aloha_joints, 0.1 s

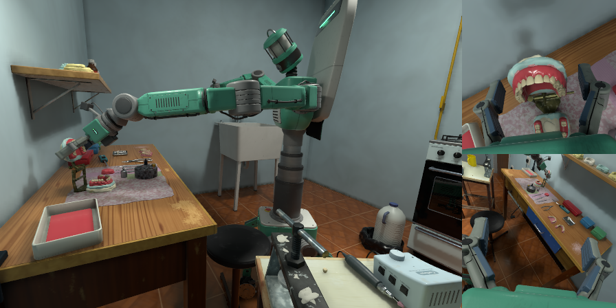R joints 145 49 20 90 24 -62 72, 548 -299 475, 17 94 -31, 98 -15 9, 116. L joints 85 50 87 47 82 31 13, 782 627 250, 78 14 -61, 18 -98 1, 98. Torso joints 219. Base. Camera 275 1230 391, 6 -98 -20, -100 -7 4
[1.491, 0.869, 1.513, 0.812, 1.439, 0.544, 0.229, 0.84, 2.533, 0.851, 0.351, 1.570, 0.426, -1.085, 1.254, 1.00, 0.219, 0.000, 0.000, 0.000]

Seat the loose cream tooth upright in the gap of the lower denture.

[1.495, 0.886, 1.504, 0.844, 1.420, 0.544, 0.256, 0.84, 2.534, 0.851, 0.351, 1.571, 0.426, -1.085, 1.254, 1.00, 0.219, 0.000, 0.000, 0.000]
